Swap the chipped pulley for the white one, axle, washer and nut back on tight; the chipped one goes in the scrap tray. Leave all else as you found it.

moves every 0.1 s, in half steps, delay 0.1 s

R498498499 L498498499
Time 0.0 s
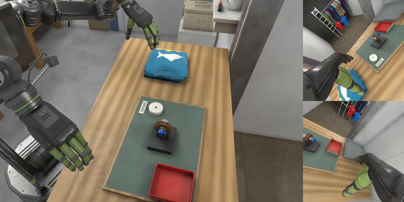C547 R451619324499600500585501447096t515488623i521606624m504606625r487607622l472604602e367601305 L490619440500600500415500553096t515512623i521394624m504394625r487393622l472396602e446620505

B504497505
B513491518
B526483534
L500498492 B538476548
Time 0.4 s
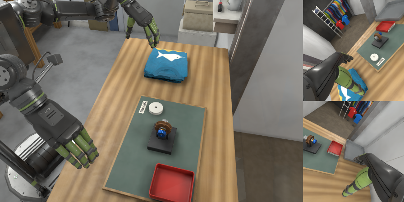C547 R455619325499600499587500451096t515488623i521606624m504606625r487607622l472604602e371601303 L490619442500600499413500549096t515512623i521394624m504394625r487393622l472396602e445620505

L504500489 B545472556
B546471559
B544472558
B538476550
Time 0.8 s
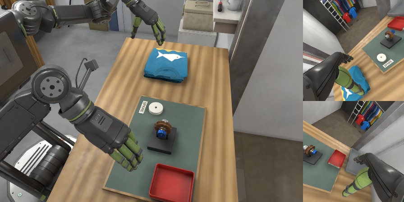C547 R483620323499600500594501466096t515488623i521606624m504606625r487607622l472604602e400601290 L497619445499600500406499534096t515512623i521394624m504394625r487393622l472396602e441620501

B527483536
B514491519
hold
hold
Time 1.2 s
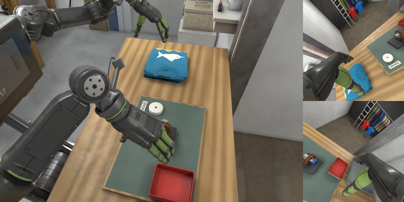C547 R497620326498600500597502475096t515488623i521606624m504606625r487607622l472604602e422601284 L500619448499600500403499525096t515512623i521394624m504394625r487393622l472396602e437620499

hold
hold
R504504494
hold
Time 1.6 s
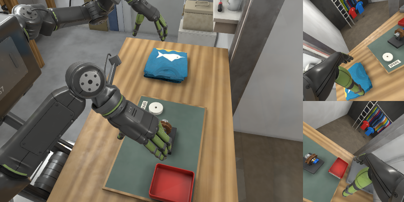C547 R496619327499600499597501475096t515488623i521606624m504606625r487607622l472604602e421601284 L499619450500600499403500525096t515512623i521394624m504394625r487393622l472396602e437620499

hold
hold
hold
hold
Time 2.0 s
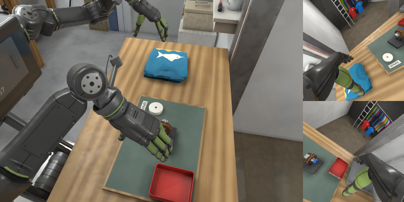C547 R496619327499600499597501475096t515488623i521606624m504606625r487607622l472604602e421601284 L499619449500600499403500525096t515512623i521394624m504394625r487393622l472396602e437620499

R498502498 L498502498
R498514498e500514500 L498512498e502514498
R498528498e502530502 L498526498e502530498
R496540500e502542502 L496538498e500540498
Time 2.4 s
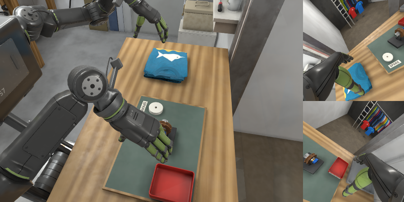C547 R496621327499600499597501475096t515488623i521606624m504606625r487607622l472604602e421602284 L499621449500600499403500525096t515512623i521394624m504394625r487393622l472396602e437621499

R496544500e500542500 L496544500e496540502
R498542498e500540500 L498542500e498540502
R498540498e500542500 L498538498e502542500
R498538500e502542502 L498538498e502542498
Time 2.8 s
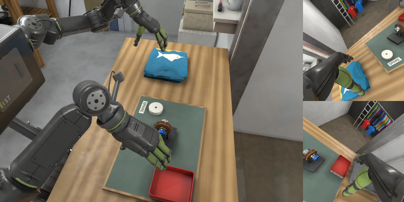C547 R496631327499600499597501475096t515488623i521606624m504606625r487607622l472604602e421611284 L499631449499600499403500525096t515512623i521394624m504394625r487393622l472396602e436630499

R498536500e502540502 L498538498e502542498
R498540498e500542500 L498540498e500542500
R496538498e500540500 L496536500e500542498
R496534498e500536500 L496532500e500536498
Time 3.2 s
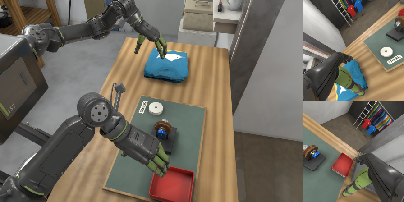C547 R496641327499600499597501475096t515488623i521606624m504606625r487607622l472604602e421621284 L499641449499600499403500525096t515512623i521394624m504394625r487393622l472396602e437640499

R498528500e502532502 L498528498e502532500
R498526500e502532502 L498526498e506534496
R498516500e502524502 L498514500e508526495
hold
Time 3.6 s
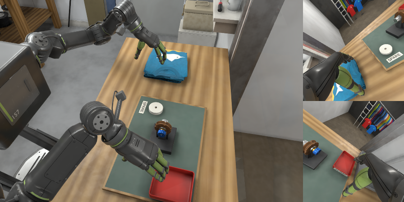C547 R496648327499600499597501475096t515488623i521606624m504606625r487607622l472604602e421628284 L499648449500600499403500525096t515512623i521394624m504394625r487393622l472396602e437648499

hold
hold
hold
hold
hold
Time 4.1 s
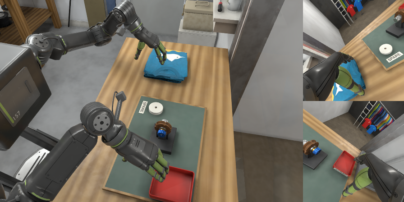C547 R496648327499600500597501475096t515488623i521606624m504606625r487607622l472604602e421629284 L499648449500600499403500525096t515512623i521394624m504394625r487393622l472396602e438649499

Ri501500500r500494501l500499500
Ri502500500m501500500r500467498l502482507
Rm502500500r502439474l505451500
Ri502500500m502500500r502446453l507438474
Rr504472453l505458452
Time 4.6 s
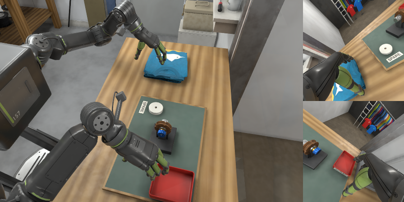C547 R496648327499600500597501475096t515488623i523605624m505606625r487554607l474566607e421629284 L499648449499600499403500525096t515512623i521394624m504394625r487393622l472396602e438649499

Rl503486463
Rr500499492l500502483
Rr500500498l500501496
Rr500501496l501500496
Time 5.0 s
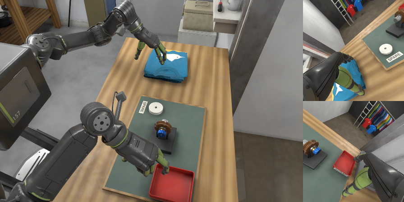C547 R496648327499600500597501475096t515488623i524605624m506606625r490540570l478539563e421629284 L499648449499600499403500525096t515512623i521394624m504394625r487393622l472396602e438649499

Li501500500r500507501l500501500
Rr500500498 Li502500500m501500500r500533498l502518507
Rr500500499 Lm502500500r502561474l505549500
Li502500500r502553453l507562474
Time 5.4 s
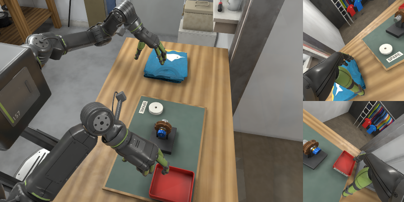C547 R496648327499600500597501475096t515488623i524605624m506606625r490540567l479539559e421629284 L499648449499600499403500525096t515512623i522395624m504394625r487406623l472401605e438649499

Lr504528453l505542454
Lr502506474
Lr500501492l500499483
Lr500500495l501499493
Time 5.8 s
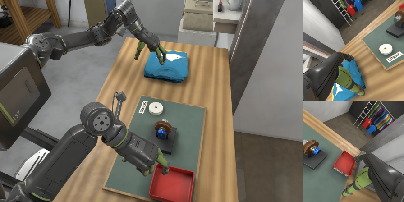C547 R496648327499600500597501475096t515488623i524605624m506606625r490540566l479539559e421629284 L499648449499600499403500525096t515512623i524395624m506394625r490460571l478462565e438649499

hold
R498502500506504504500 Lr500500498
R500510506517508511500e506502504 Lr500500499
R499518512527514518500e508500507
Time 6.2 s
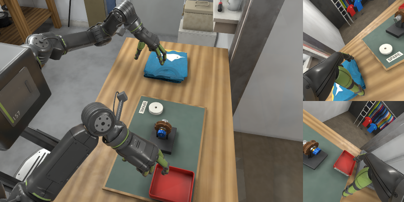C547 R496649327496600503596504473096t515488623i524605624m506606625r490540566l479539559e422630285 L499648449500600499403500525096t515512623i524395624m506394625r490460567l479461560e438649499

R499522518536522525500e509498509
R500522526548528532500e511498513
R502518530556532536500e513496517 Le500500500
R504508532559538540500e515498517
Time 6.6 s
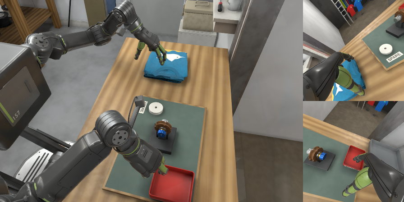C547 R496654334479591536586534463096t515488623i524605624m506606625r490540566l479539559e423629287 L499648449500600499403500525096t515512623i524395624m506394625r490460566l479461560e437649499

R508496535563542545500e515496521 Le500500502
R512486533563544547500e515496521 Le500498502
R518476527561544545500e513498521 Le500502500
R523466520557542540500e511498519 Le500500500
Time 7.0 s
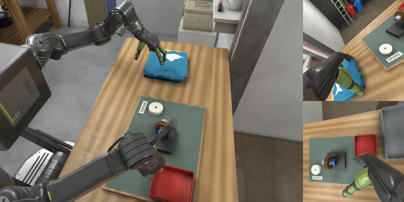C547 R498651343473554580554577466096t515488623i524605624m506606625r490540566l479539559e426629291 L499648449499600499403500525096t515512623i524395624m506394625r490460566l479461560e437649499

R523464514551538538500e509498519
R522466506544532533500e509500517
R518470501536524525500e507498513
R512480497525516518500
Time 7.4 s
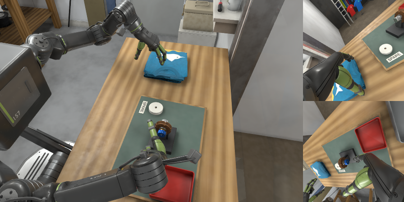C547 R504642347489515598523597488096t515488623i524605624m506606625r490540566l479539559e429628295 L499648449499600499403500525096t515512623i524395624m506394625r490460566l479461560e437648499

R506486496513510509500
hold
hold
hold
hold
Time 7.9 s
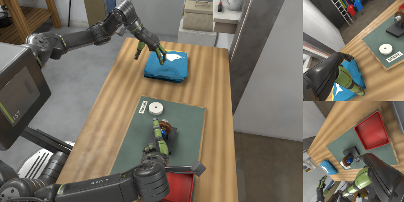C547 R506640346494506600517598495096t515488623i524605624m506606625r490540566l479539559e429628296 L499648449500600499403500525096t515512623i524395624m506394625r490460566l479461560e437648499

hold
R494498498
R494496498
hold
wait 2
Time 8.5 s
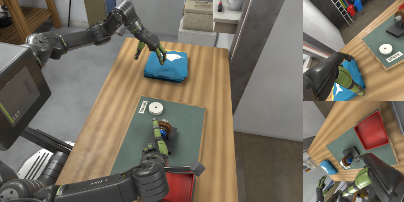C547 R506640346494506600517598495096t515488623i524605624m506606625r490540566l479539559e429628295 L499648449500600499403500525096t515512623i524395624m506394625r490460566l479461560e437648499

L498498496
L497500486498506502500
L496506470494514504500e506504494
L498510450488522505500e506496496
L495514433483528509500e508494495
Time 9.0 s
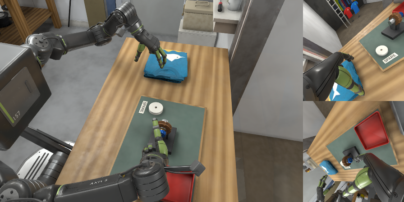C547 R506640346494506600517598495096t515488623i524605624m506606625r490540566l479539559e429629295 L499649444497600496405499532096t515512623i524395624m506394625r490460566l479461560e438649499

L490514419477534510500e508494495
L483514407471536512500e513494489
L479508400465536515500e513492491
L475502398457534519500e513488491
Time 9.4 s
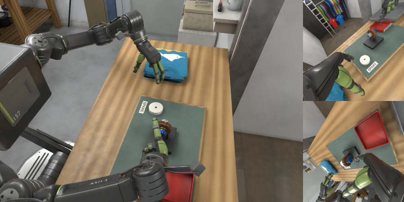C547 R506640346494506600517598495096t515488623i524605624m506606625r490540566l479539559e429628295 L496652425485597480417499556096t515512623i524395624m506394625r490460566l479461560e440647497

L475494402452528521500e511488493
L481486404448520522500e513486491
L492478413446512526500e513484491
L505474426448502526500e513484491
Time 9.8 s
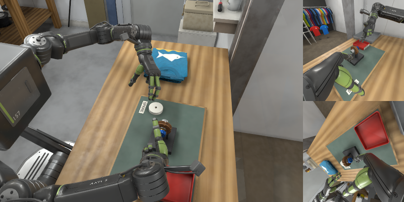C547 R506640346494506600517598495096t515488623i524605624m506606625r490540566l479539559e429628295 L491651405467583456428508569096t515512623i524395624m506394625r490460566l479461560e443644495

L520474441452492527500e511484493
L537476457456482527500e511488491
L550480470462474525500e511486491
L557490482468470524500e508482495
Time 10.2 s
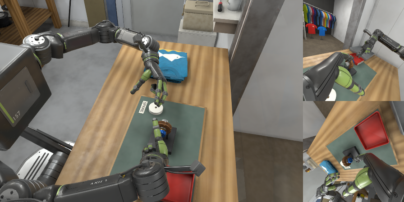C547 R506640346494506600517598495096t515488623i524605624m506606625r490540566l479539559e429628295 L497644389455550426421517559096t515512623i524395624m506394625r490460566l479461560e446641493

L563498493474470522500e506488494
L560502502481470519500e506488494
L552506506485472515500e504490496
L541508509491478511500e504492496
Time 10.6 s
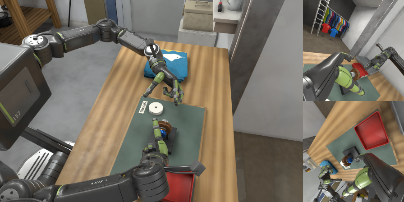C547 R506640346494506600517598495096t515488623i524605624m506606625r490540566l479539559e429628295 L511643388467529410408512537096t515512623i524395624m506394625r490460566l479461560e447637492

L528506506495484508500e504494496
L514502503498490504500e502496498
L504498500
hold
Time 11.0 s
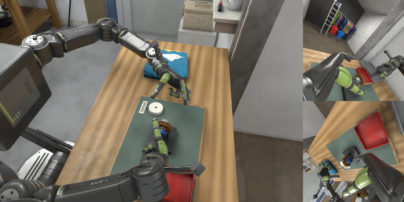C547 R506640346494506600517598495096t515488623i524605624m506606625r490540566l479539559e429629295 L517645389476524406404509527096t515512623i524395624m506394625r490460566l479461560e448636491

hold
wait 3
L494496498
hold
L496496500
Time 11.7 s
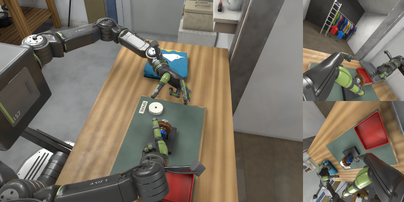C547 R506640346494506600517598495096t515488623i524605624m506606625r490540566l479539559e429629295 L517645389476524406404509527096t515512623i524395624m506394625r490460566l479461560e448636491

hold
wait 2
R499528508t500511501i500485501m500488500 L495518488t500489501i500515501m500512500
R503556516 L492540475e505540486
R504574524t500513501i500488500m500488500 L490552469t500487501i500512500m500512500e505552482
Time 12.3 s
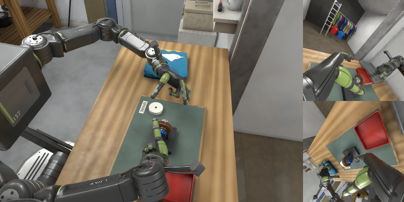C547 R506642347494506600517598495096t515491624i524601625m506603625r490540566l479539559e429630295 L516646388476524406404509527096t515509624i524399625m506397625r490460566l479461560e448637491

R506574529502500500500t500512500i500489500m500488500 L490552469498500500500t500488500i500511500m500512500e503550482
R504560528t500512500i500488500m500488500 L490540471t500488500i500512500m500512500e503546480
R504538524t500511500i500488500m500488500 L492526477t500489500i500512500m500512500e503536482
R501518514t500511500i500495500m500489500 L493512485t500489500i500505500m500512500
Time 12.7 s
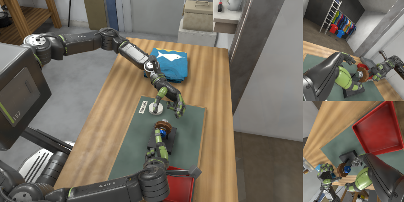C547 R508658353494505600517599496062t515507624i524582626m506586625r490540566l479539559e430638297 L515657382475524406404509527062t515493624i524418626m506414625r490460566l479461560e449647487

Rt500503500i500496500m500495500 Lt500491500i500505500m500505500
Rt500503500m500496500 Lt500497500m500504500
Rt500499500i500499500m500499500 Lt500498500
R498498500t500509499i499495499m500495499r500500498l500500499 Lt500494499i499504499m500505499r500500499l500500499
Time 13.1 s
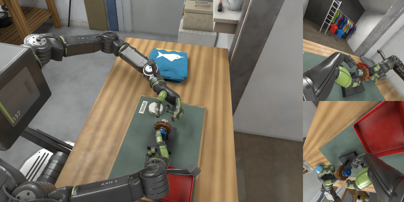C547 R508660355494505600517599496046t515515625i524576626m506577625r490540566l479539559e430639299 L514659380475523406404509527043t515482625i524425626m506424625r490460566l479461560e449650486

R499498508t500504500i500498500m500498500r500500499l500501500 L497500492t500496499i500502499m500502499l500500499
R503498518t501510499i499494499m500494499r500500497l500501498 L493502483502502500500t500501500i500501500m501500500l500500501
R505498520t500502500i500499500m500499500r500500501l500500501 L491502479t500497500i500502500m500502500l500500501
R503498518t500504500i500495500m500495500 L493500481t500497501i500503501m500504501e505512488
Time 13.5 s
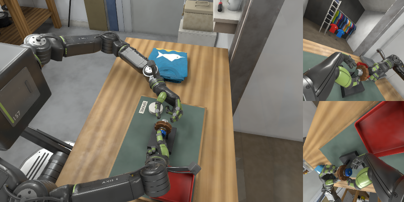C547 R509660357494505600517599496035t515522624i523572625m506572625r490540565l479540558e431639300 L514659378475524406404508528036t515478624i524428625m506427625r490460566l479461559e450650485

R499498514t499507501i501492501 L493500485t500489500i500511500m500511500
R499498508t499503500i500496500m500496500 L495498490t500498500i500501500m500501500
Rt500504500i500501500m500496500 Lt501490498i499505499m500505499r500499499l500500498
Rt500500499m500496500 Lt500496500i500504500m500505500r500499500l501500500e498510496
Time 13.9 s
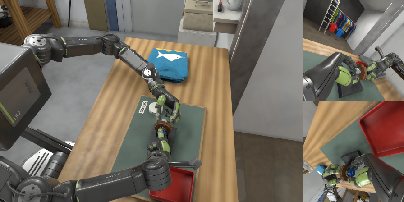C547 R510661360494505600517599496024t515528625i524566626m506567625r490540566l479539560e432639302 L513660375475524406404508528022t515472624i524435625m506435625r490460566l479461560e450651484

Ri500498500m500501500 Lt500497500i500504500m500504500r500500501l500500501
R496498500498500496500t501507499i499493499m500497499r500500499l500500499 L498498500500500502500t500501500i500499500m500500499l500500501
R496496500493500479500t502515496i499491498m500494497r500500497l501500497 L498498498506500523500t500493498i499502499m500503498r500500499l500500499
R496494500491498461500t502517495i499491497m500492497 L498496496513500545500t501485495i499506498m500507497r500500497l500500497
